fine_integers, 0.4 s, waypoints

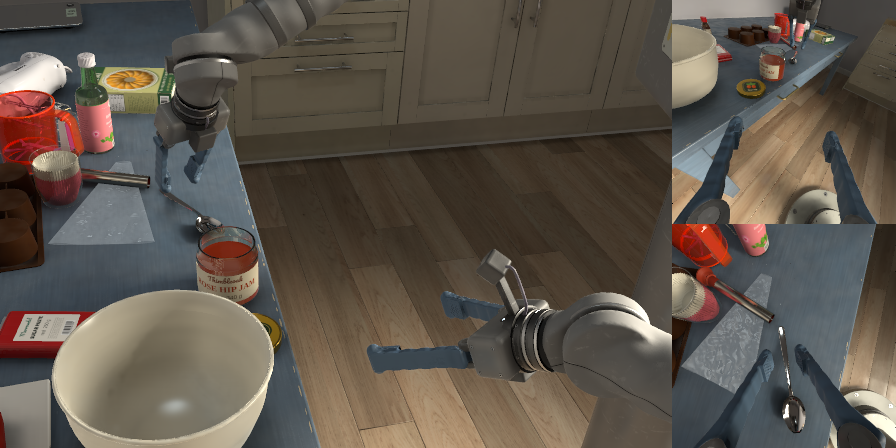R 750 -230 57, 25 -33 -91, -80 -60 0, 34. L 410 142 74, 62 -61 -50, -70 -71 0, 124. Camera 550 833 694, -4 -83 -56, -100 2 5
74971,-23040,5706,25935,-12874,5709,3436,41049,14169,7361,22476,-9247,13042,12400

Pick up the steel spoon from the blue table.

74575,-22066,2139,25936,-12873,5716,3036,41048,14183,7360,22457,-9245,13061,12400
